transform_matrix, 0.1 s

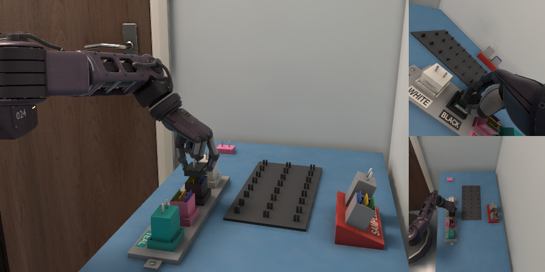R 525 -148 80, 0 -1 -100, 98 -19 0, 28, tips 13 19 104, 20 59 105, 5 59 106, -8 35 47, -19 35 42. Base. Camera 624 -983 400, -9 95 -29, 100 9 -2
matrix: 0.188 0.982 -0.004 0.525 0.982 -0.188 -0.006 -0.148 -0.006 -0.003 -1.000 0.080; gripper: 0.028; thumb: 0.013 0.019 0.104; index: 0.020 0.059 0.105; middle: 0.005 0.059 0.106; ring: -0.008 0.035 0.047; little: -0.019 0.035 0.042
base: 0.000 0.000 0.000

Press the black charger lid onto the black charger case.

matrix: 0.188 0.982 -0.004 0.526 0.982 -0.188 -0.006 -0.148 -0.006 -0.003 -1.000 0.080; gripper: 0.013; thumb: 0.015 0.041 0.098; index: 0.019 0.047 0.102; middle: 0.005 0.047 0.101; little: -0.018 0.035 0.042
